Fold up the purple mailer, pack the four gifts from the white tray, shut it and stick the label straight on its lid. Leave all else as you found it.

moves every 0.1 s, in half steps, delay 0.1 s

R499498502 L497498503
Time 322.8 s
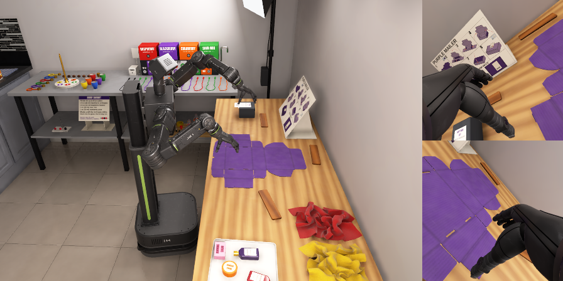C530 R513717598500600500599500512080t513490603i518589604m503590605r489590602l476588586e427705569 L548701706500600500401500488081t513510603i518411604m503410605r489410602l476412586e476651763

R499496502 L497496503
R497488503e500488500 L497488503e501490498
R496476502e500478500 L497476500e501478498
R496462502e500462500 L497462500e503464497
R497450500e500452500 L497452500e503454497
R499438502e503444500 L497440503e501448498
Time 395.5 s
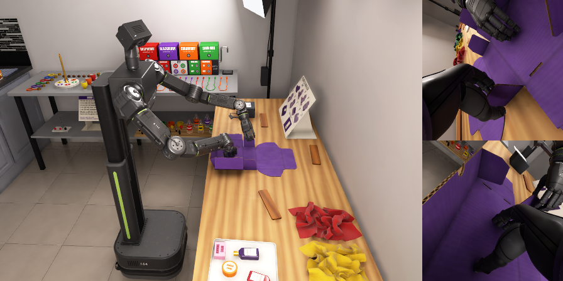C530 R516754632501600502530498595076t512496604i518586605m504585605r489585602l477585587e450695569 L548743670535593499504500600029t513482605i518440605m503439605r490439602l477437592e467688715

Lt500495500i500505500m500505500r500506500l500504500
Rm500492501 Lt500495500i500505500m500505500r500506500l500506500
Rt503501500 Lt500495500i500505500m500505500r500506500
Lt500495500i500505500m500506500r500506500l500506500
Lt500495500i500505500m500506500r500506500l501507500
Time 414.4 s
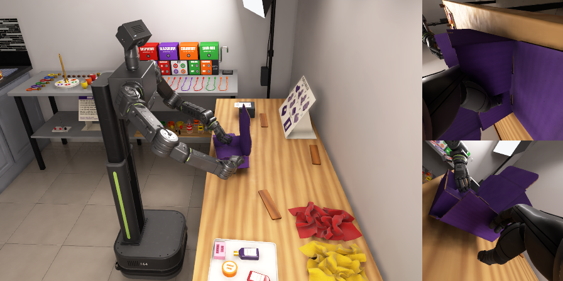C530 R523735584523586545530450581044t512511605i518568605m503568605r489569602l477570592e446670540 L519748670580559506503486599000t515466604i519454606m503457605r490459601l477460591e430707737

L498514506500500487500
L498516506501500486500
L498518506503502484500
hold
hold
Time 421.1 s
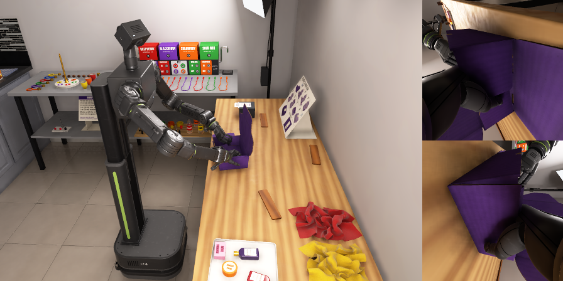C530 R528749614569572509493494600009t510527604i517549605m504550606r489551603l476551592e452677550 L519748670582557508501485599000t515466604i519454606m503457605r490459601l477460591e429708735

R505526497t500501500
hold
Rm500499499
hold
Ri500499499
R505526497
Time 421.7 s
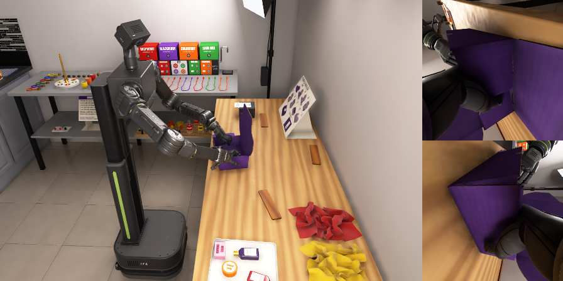C530 R528749614568573509494494600009t510528604i517550605m504551605r489552603l475552592e452677550 L519748670582556508501485599000t515466604i519454606m503457605r490459601l477460591e429708735

hold
R505528497
R505530497
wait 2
R505528497m501499500
R505524497t501494500i499507501m501508500r500508500l501507500
R503516497503492490500t502490501i500513501m501513500r500509499l500510500
R503510497i500515501m500514500r501509499
R504504498t502494501i500511500m499506500l501507499
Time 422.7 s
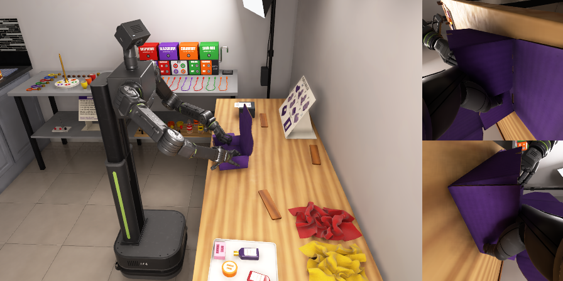C530 R528749613568573509494494600019t511524604i517556605m504556605r489557603l476557592e452677550 L519748670582556508501485599000t515466604i519455606m503457605r490459601l477460591e429708735

R502498501504492488500t501497500i501506499
R502494501m499498500
R500494500503494493500i501500500
Ri500498501m500497500
Ri500497500
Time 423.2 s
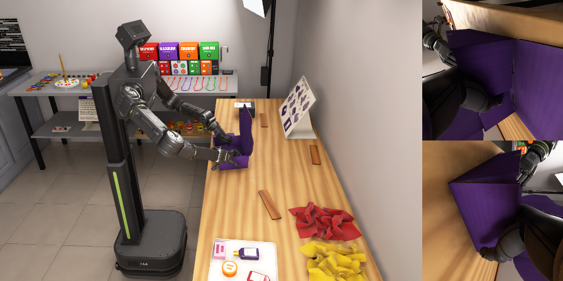C530 R528748613570571511490494599035t512518604i518568604m503564605r490562602l477564591e451677549 L519748670582556507501485599000t515466604i519454606m503457605r490459601l477460591e428708735

Ri500495500m500496499
Ri500495500
R500502500i500495500m500497499
Ri500495500
Rm500498500
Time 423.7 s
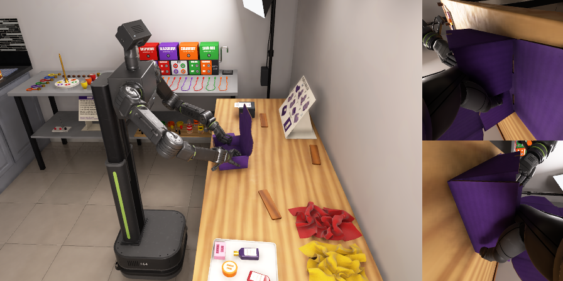C530 R528748614571569513489493599032t512518604i518564605m503561605r490562602l477564591e450678549 L519748670582556507501485599000t515466604i519454606m503457605r490459601l477460591e428708735

Ri500496500
Rm500501500
Ri499496500
R498500499
R491490498
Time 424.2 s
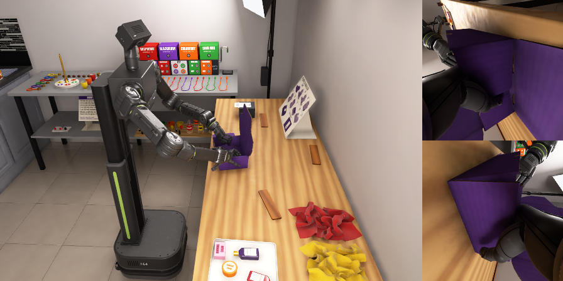C530 R528748614571569513489493599031t512517604i518562606m503561605r490562602l477564591e450678549 L519748670582556507501485599000t515466604i519454606m503457605r490459601l477460591e428708735

R484478497
R484478497i500497499
R488486498
hold
Ri500498499
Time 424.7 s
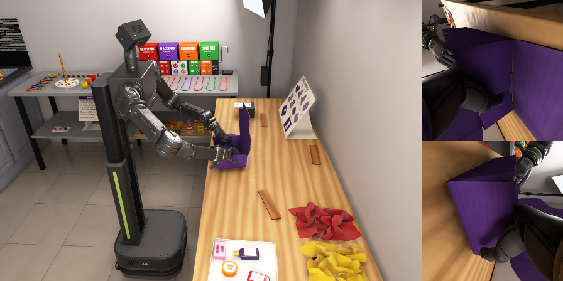C530 R526744613571569513489493599031t512517604i517561605m503561605r490562602l477564591e449675546 L519748670583556506502485599000t515466604i519454606m503457605r490459601l477460591e428708736

hold
hold
hold
R501504498t500504500i501500500m500496500r500496500l500494500 L499522504499500494500
R503508500500502500500i500501500 L501524506500500497500t500478490
R506512499t500504500m500496500r500496500 L501528506499500502500t500479490i497512495m501505498
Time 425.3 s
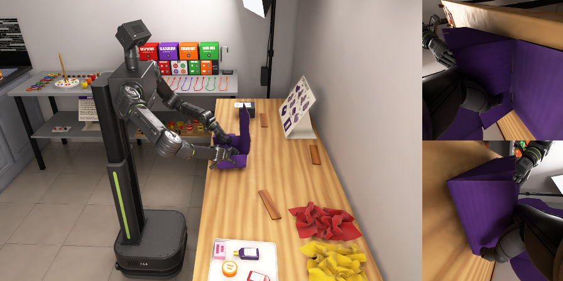C530 R526744613571569513489493599031t512518604i518562605m503561605r490561602l477563591e449675546 L519748670582556506502486599000t515466604i519454606m503457605r490459601l477460591e428707736

R506514499500504500500t500504500i500501500m500501500r500496500l500496500 L502530507500502503500
R508514499t500504500m500501500r500496500 L502532507500502503500t501480491
R508516499499504502500t501500500i500500501m500499500r500498500l500499500 L505532507500502503500
R507516501499504502500t501505499i500496500m500497500 L505534509499502504500i500511495
R507514501500504500500t501511497i500492499m500495499r500499500 L505534509499502504500
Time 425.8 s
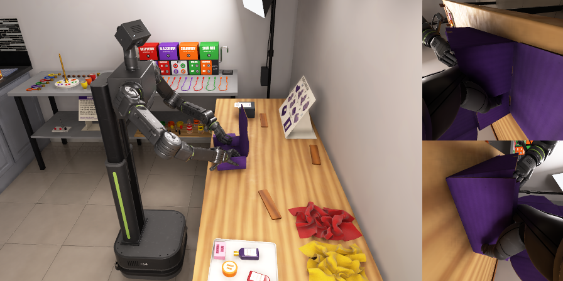C530 R526747612571569512491493599026t513524604i518564605m503560605r490556602l477557592e449678547 L519749669579561506503486599000t513466604i517455605m504457605r490459601l477460591e431706736

R506512499500504500500t501517494i500490497m500494498r500498500 Lm500505498
Rt501513495i500492498
Rt501512496i499493499m500494499r500498499l500498500
Rr500497499
Rl500497500 L505528507499502494500
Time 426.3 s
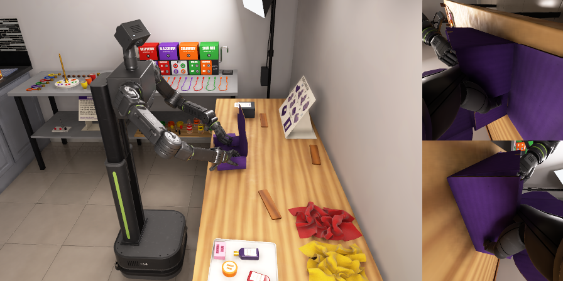C530 R527748612571570509494493600011t513531602i518556604m503555604r490555602l477557592e450678548 L519750670575566506503487599000t513466604i518455605m504457605r490459601l477460591e433705736

Rt502513496i500496499m500495499l500497500
Rl500497500
hold
Rt502510496i500499500l500498500
Rt501506498i500501501m500498500r500500501
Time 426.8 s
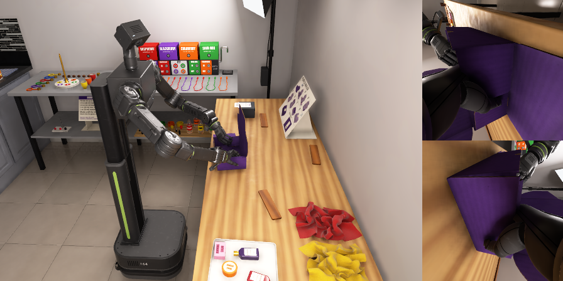C530 R527748612570570509494493600007t513532603i517552604m503552605r490553601l477553592e450677548 L519750670575566506503487599000t513466604i518455605m504457605r490459601l477460591e433706736

Rt501502499i500504501m500499500l501500500 Lt503477490i499512495m500505497
Rt501500500m501500500 L505524507500502490500t503476489
Rt501499500i500502500 L507520508500502487500
Rm500499500 L507518508500502484500
Rt501502500i500499500 L505516507500504484500
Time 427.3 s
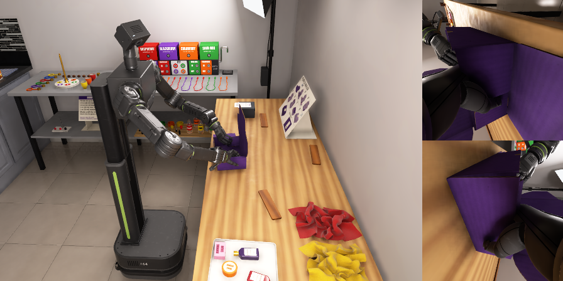C530 R527748612571570509494493600012t513530603i517556605m504554605r490554602l477553592e450678548 L519750670576565506503487599000t513466604i518455605m504457605r490459601l477460591e433706736

Rt501506498i500497499m500498499 L505516507m500506497
Rt501509497i500496499m500497498
Rt501507498m500497499 L505518507500502490500
Ri500498500r500499499
Rt501507498r500498499
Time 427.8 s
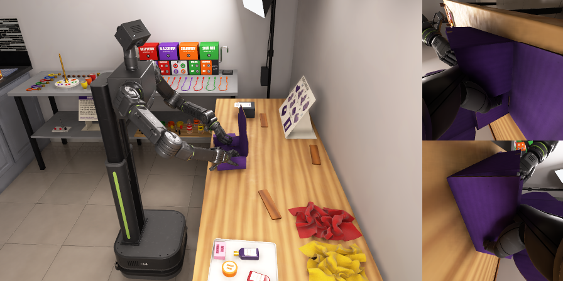C530 R527748612571570509494493600010t513531603i517554604m503553605r490554602l477553592e450678548 L519749670577563506503487599000t514466604i518455605m504457605r490459601l477460591e432706736

Rt501506498r500499500
Rt501504499i500499500
R504508498t500502500i501500500m500499500 L505518507499504489500
R502510494t500499500i500501500m500501500r500500499 L508516506500504487500
R502514494r500501500l500501500 L507516508501502486500
R502518494t500499500i499501500m500502500r500502500l500502500
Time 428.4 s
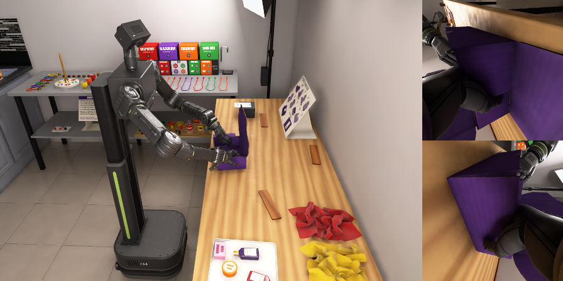C530 R527748612571570509494493600011t513530604i518554605m503554605r490553602l477553592e450678548 L519749670578562506503487599000t514466604i518455605m504457605r490459601l477460591e432706736

R502522494r500501500
R504524495
R504528495
R504530495
R504530495i501499499m500499499
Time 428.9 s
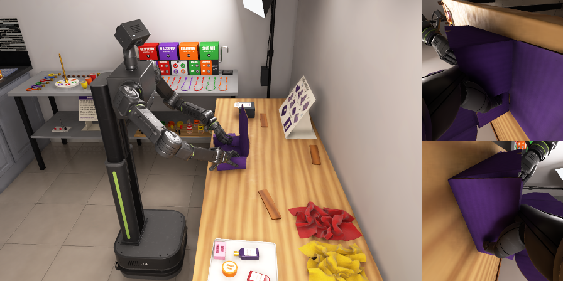C530 R526749612569571508495493600014t513529604i517556605m503556606r490555602l477555592e450678548 L519749670579561508501486599000t515466604i518455605m504457605r490459601l477460591e431707735

Rm500498499 L506520502
R507506498500500500500i501498499r500499500l500499500 L507504498500500500500
Rm500497500
R508504499i500497500
Rr500498499
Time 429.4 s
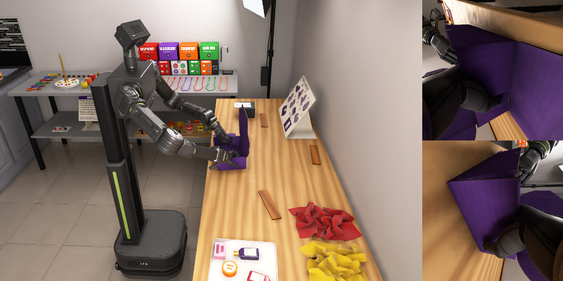C530 R526749612566574506497494600014t513529604i518556604m503556605r489556602l477554592e452675548 L519749670577563509501485599000t514466604i518455605m504457605r489458601l477460591e431707735

Rm500497499
Rl500501500
R498502499502498494500t500492500i499504500m501504499r501506500l500508500
R495496496502498491500t500488500i499508500m501506499r501508500l500510500
R490488497502496488500i499510500m501507499r500508500
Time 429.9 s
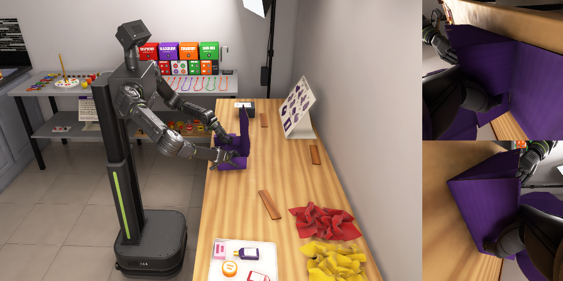C530 R527749612568573508496493600015t513528604i518556605m503555605r490555602l477556592e451676548 L520749670578562508501486599000t514466604i518455605m504456605r489458601l477460591e431707735

R487484497501496486500i500508500m500505499r500504500
R487484497502496488500t500498501m500503500
Rl499500500
Ri501500501
Ri501498501m500499500
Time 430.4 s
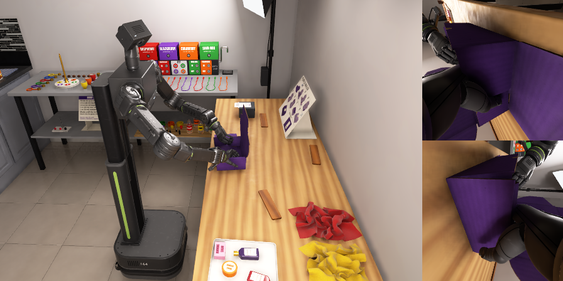C530 R525746611572569510494493600036t513517604i517568605m504564605r490563602l478564592e447677545 L520749670578561508501486599000t514466604i518455605m504456605r489458602l477460591e431707735

Rm500498500
Ri500496500
Rt500504500i500500499r499498500l500496500
R502504501t500505500m500493501r499492500l500495500
R503506500500502500500t500505500i500501500m500489501r500490500l500495500
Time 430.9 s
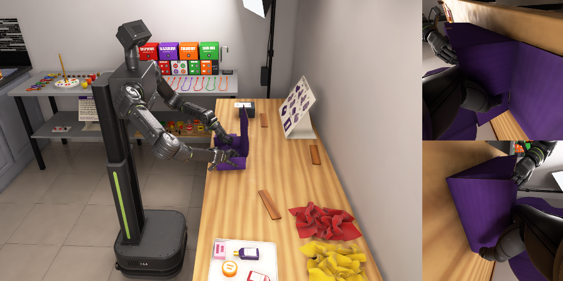C530 R525746611572568510493492599035t513518605i518567606m504563605r490562602l477563592e447677545 L520749670579561508501486599000t514466604i518455605m504456605r489458602l477460591e431707735

R504510498499504502500t500505500m500501500r500496500l500495500
R505510497t500505500r500496500l500495500
R504508495499504502500r500501500
Rt500504498i500497499m500494499r500501500l500503500
Rt501518493i499489498m500488498r501500500l500504500
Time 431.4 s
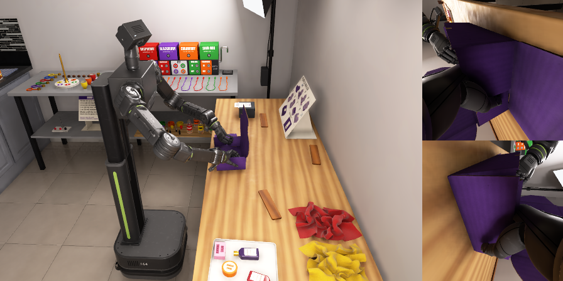C530 R526747611572569509495493600028t513525605i518568606m504562605r489556602l477556592e447678546 L520749670579561508501486599000t514466604i518455605m504456605r489458602l477460591e431707735

Rt502523489i499485497m500487497r501496499
Rt504531482i499481496m500486495r501495499
Rt505532479i500483496m500486495r500495498
Rt505532479i500487496m500487496r500495498l500499500
Rt505532478m500488496r500495499l500496500
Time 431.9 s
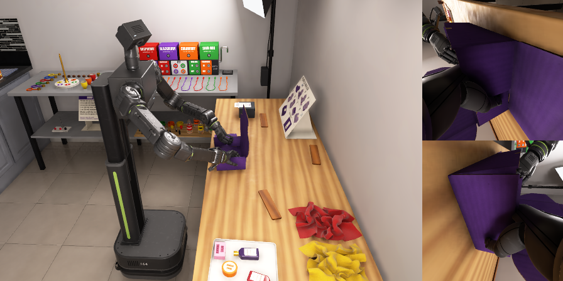C530 R526747610571570507497494600004t514535601i517552603m504552604r490554601l477559592e448677546 L520749670578561508501486599000t514466604i518455605m504456605r489458602l477460591e431707735

Rt505533478i500489496m501487496l500495500
Rt506534477i500488496m501486495l500495500
Rr500494498 Lt503477489i499513494m500507496
Rt506534476m500486494l501497500
R500508503t504528483i499493497m500488495r500495499
R500514503503498497500t503522489i499497499m500491496r500496499
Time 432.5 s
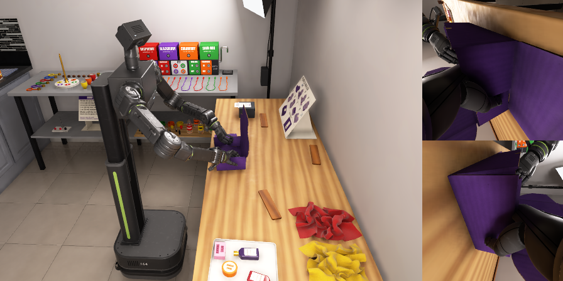C530 R526747610572570507497494600003t514536602i518551603m504552605r489553602l477554592e448677546 L520748670579561508501486599000t514466604i520455605m503457605r489458602l477460591e431707735

R502520501t501515494i499501500m500493497r500497499
R500526500t501511496i500503501m500494498
R500528500t501510496m500495498r500499500
Rt502508498i500503501
Rt503507498m500496499
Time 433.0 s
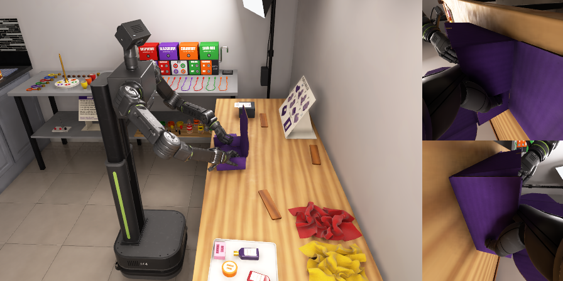C530 R526748611571570507497493600006t511534603i517553604m504551605r489553602l477553592e448678546 L520748670579561508501486599000t515466604i520455605m503457605r489458602l477460591e431707735

Rt503506498i500502500
Rt503506498i500502500
Rt503505498i500502500m500497499
Rt503505499
hold
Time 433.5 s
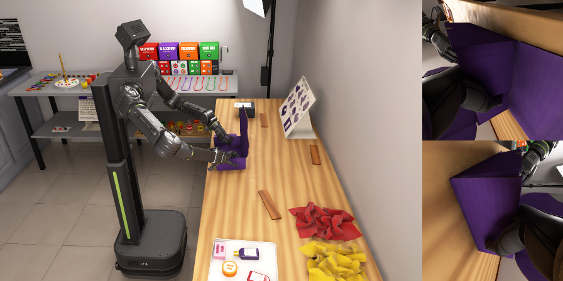C530 R526749611570571507498493600009t511532603i517556604m504551605r489553602l477553592e449677547 L520748670579561508501486599000t515466604i520456605m503457605r489458602l477460591e431707735

Rt503505499i500501500
Li496514494r501503499
hold
hold
Rt502503499m500498499l500499500
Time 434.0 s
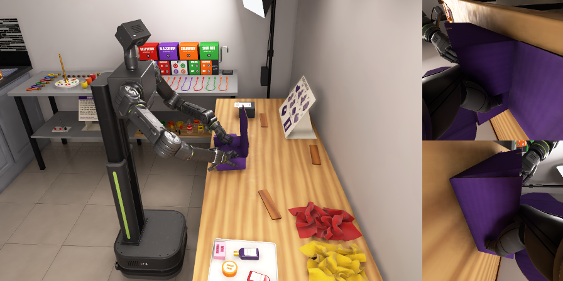C530 R526749611570571507497493600010t511532604i517558604m504551605r489553602l477553592e449677547 L520748670579561508501486599000t515466604i520456605m503457605r490458602l477460591e431707735

R503520497t500501500m500499500r500499500l500499500
Rt500499500m500501500r500501500l500501500
Rt500499500i500502500m500502500r500502500l500502500
R504520498t500498500i500503500m500502500r500503500l500503500
Rt500497500i500504500m500503500r500503500l500503500
Rt500497500m500503500r500503500l500503500
